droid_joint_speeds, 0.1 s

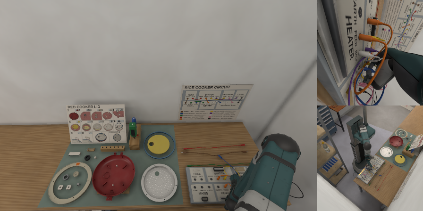R joints 35 77 125 -86 -66, 409 -275 56, 19 -80 -57, 98 20 4, 0, tips 18 35 107, 18 55 109, 7 45 62. Torso joints 800. Base. Camera 23 181 960, 74 8 -66, 10 -99 0

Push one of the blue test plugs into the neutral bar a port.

[0.01, 0.00, 0.02, -0.02, 0.00, 1.00, 0.000, 0.000, 0.000, 0.000, 0.000, 0.000, 0.000, 0.000, 0.000, 0.000, 0.000, 0.000, 0.00]
